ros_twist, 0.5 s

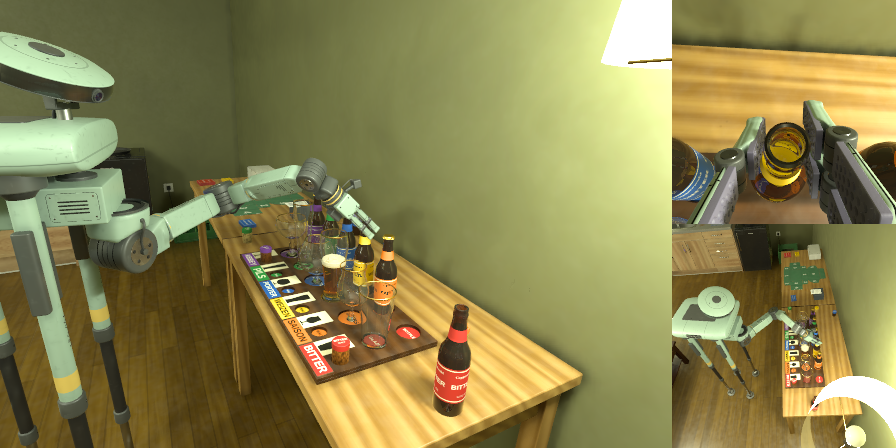R 868 28 218, 71 5 -70, 15 -99 7, 27. Base. Camera 446 -971 602, 29 90 -33, 95 -30 2

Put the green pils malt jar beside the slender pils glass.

twist: {linear: {x: 0.000, y: 0.000, z: -0.001}, angular: {x: 0.00, y: 0.00, z: 0.00}}
gripper: {position: 0.051}
cmd_vel: {linear: {x: 0.000, y: 0.000}, angular: {z: 0.000}}
